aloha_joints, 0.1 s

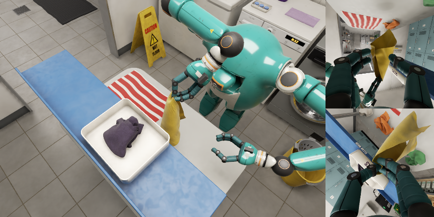R joints 144 37 -86 88 91 -101 -55, 501 -17 1248, 60 -29 -75, -44 66 -61, 0, tips 0 -4 144, 12 2 146, -12 4 147. L joints 58 96 -60 119 3 33 -15, 435 178 1039, 28 -93 -25, 96 28 1, 40, tips 0 29 145, 12 -28 147, -12 -28 147. Torso joints 460. Base. Camera 846 239 1809, -41 -37 -83, -70 72 2
[1.005, 1.684, -1.040, 2.070, 0.057, 0.581, -0.267, 0.32, 0.000, 0.029, 0.145, 0.012, -0.028, 0.147, -0.012, -0.028, 0.147, 2.507, 0.654, -1.507, 1.543, 1.589, -1.760, -0.960, 0.00, 0.000, -0.004, 0.144, 0.012, 0.002, 0.146, -0.012, 0.004, 0.147, 0.460, 0.000, 0.000, 0.000]

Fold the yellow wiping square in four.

[1.044, 1.687, -1.082, 2.135, 0.126, 0.479, -0.313, 0.32, 0.000, 0.029, 0.145, 0.012, -0.028, 0.147, -0.012, -0.028, 0.147, 2.506, 0.605, -1.531, 1.469, 1.596, -1.803, -0.906, 0.00, 0.000, 0.024, 0.124, 0.012, -0.022, 0.131, -0.012, -0.021, 0.132, 0.460, 0.000, 0.000, 0.000]
